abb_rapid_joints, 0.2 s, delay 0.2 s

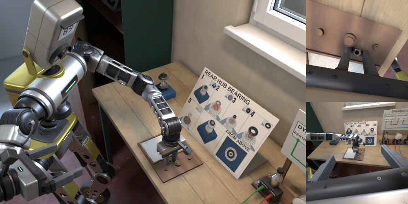R joints 16 64 47 103 -50 97 -32, 321 -373 441, 47 84 -26, 88 -46 10, 110. L joints 64 7 -70 65 -120 93 11, 509 22 23, 0 0 -100, -66 -75 0, 28. Torso joints 417. Base. Camera 664 -742 1019, -22 73 -65, 96 29 0
T_ROB_R: MoveAbsJ [16.4,64.1,47.3,102.7,-50.3,97.5,-31.7], vmax, fine, tool0;
T_ROB_R: g_MoveTo 110.0;
T_ROB_L: MoveAbsJ [63.9,7.0,-69.6,65.1,-120.5,93.1,11.0], vmax, fine, tool0;
T_ROB_L: g_MoveTo 28.0;
Set_torso [416.7];
Set_base [0.0,0.0,0.0];

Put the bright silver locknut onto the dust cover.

T_ROB_L: g_MoveTo 10.0;
Set_base [-0.1,0.0,0.0];
